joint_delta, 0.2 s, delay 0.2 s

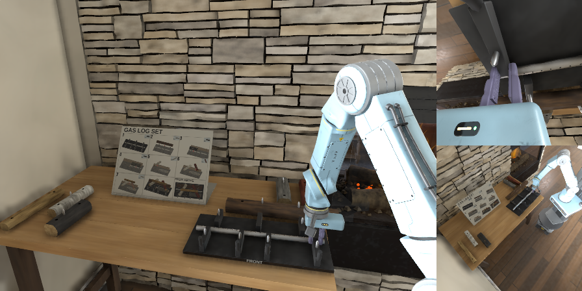R joints 31 32 -11 127 10 26 7, 368 -254 47, 0 1 -100, 94 35 1, 16. Torso joints 489. Base. Camera 189 521 615, 52 -78 -33, -83 -55 -2

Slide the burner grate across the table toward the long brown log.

R485499485495500507521518 B500500500
